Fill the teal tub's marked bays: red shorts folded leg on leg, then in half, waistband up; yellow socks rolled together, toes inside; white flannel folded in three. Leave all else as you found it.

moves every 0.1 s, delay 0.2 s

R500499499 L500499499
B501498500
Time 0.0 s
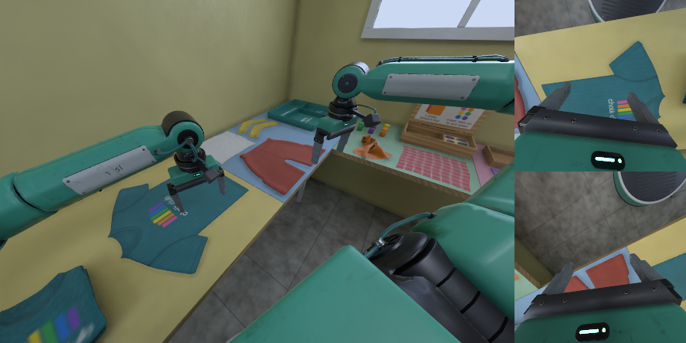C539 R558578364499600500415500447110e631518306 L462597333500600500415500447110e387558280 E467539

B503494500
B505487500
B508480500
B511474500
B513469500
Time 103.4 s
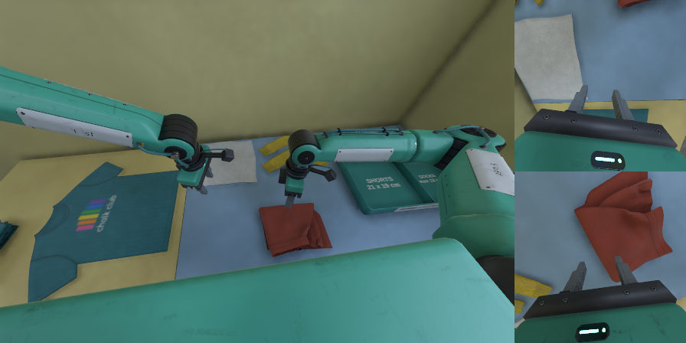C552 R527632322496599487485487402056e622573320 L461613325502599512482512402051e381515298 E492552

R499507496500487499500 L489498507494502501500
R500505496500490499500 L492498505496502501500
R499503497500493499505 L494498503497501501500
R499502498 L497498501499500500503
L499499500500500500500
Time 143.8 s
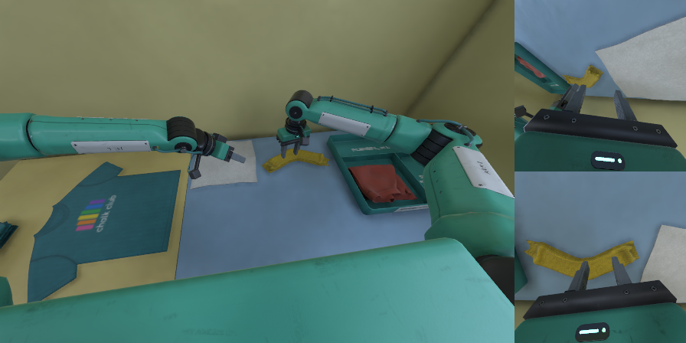C552 R532629370500600500406500465044e614575326 L483614353560573533430528566054e368548299 E492552

R481500497501492500500e485497509 L492495494513511495500
R482501496501492500500e486502507 L493495494512511495500
R483502496500493500500e486504506 L496496493511511495500e493495490
R488502498500495500500e489502505 L505498493509509495500e510464506
R492503499 L504498495506506497505e529430516
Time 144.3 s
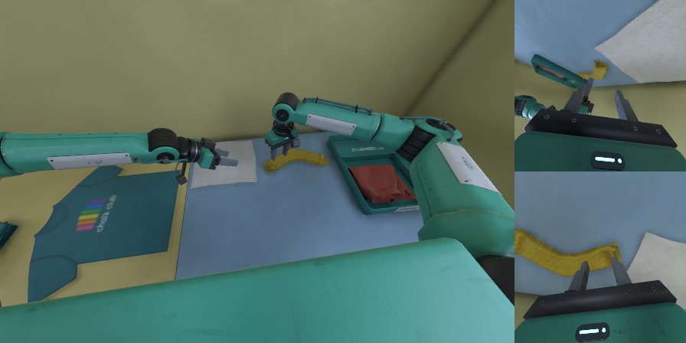C552 R522630369501600500413501451044e607576330 L479612350573559534448516584057e361550290 E492552

R495504498500499501500 L494496498505504499500e533428512
R495505497500499501500 L491496499505503499497e521457505
R493504498500498500500 L495498495504504498500e511482503
R491507498500498500500 L496499496506505497500e505494502
R490510498500498500500 L497498496509507497500e499502500
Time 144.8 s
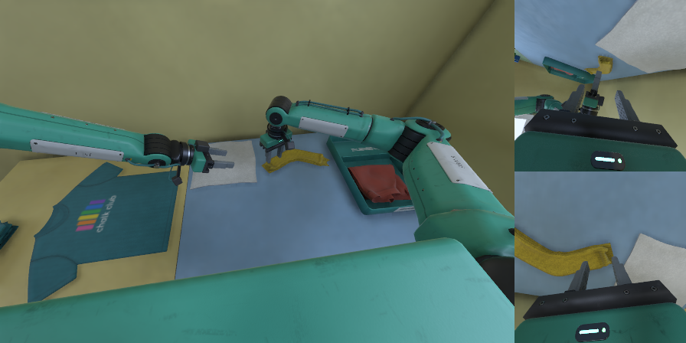C552 R518633369500600500414500449044e604577331 L477611349579552533456510589059e369526294 E492552

R491510498500498500500 L498498495508507497500e497506499
R494507498500498500500 L499498495506506498500e497504499
R497503499 L499499497504504499500
R499500499 L500499499
hold
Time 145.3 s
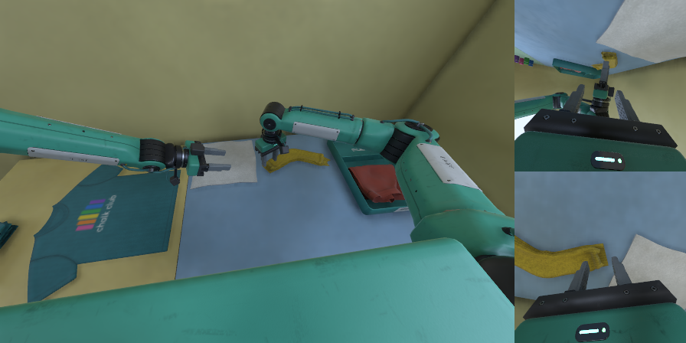C552 R514637368500600500416500445044e600579332 L476610347585544530467500594059e369526292 E492552

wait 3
R501499499 L501499499
R502499499 L502499500
hold
L501499499
hold
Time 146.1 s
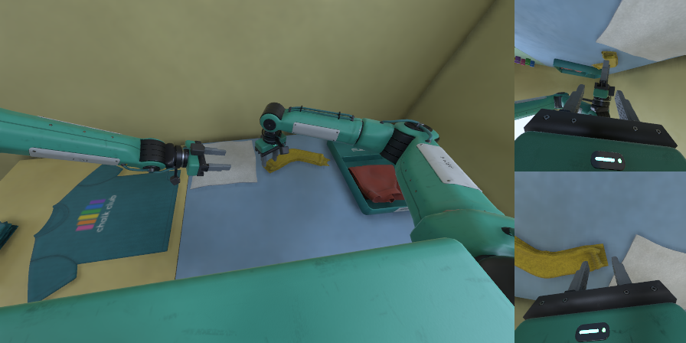C552 R514637368500600500416500445044e600579332 L476610347585544530467499594059e369526293 E492552

hold
R500505500
R501511501500499500500
R501513502500498500500
R501510502
R500505500
R500501499
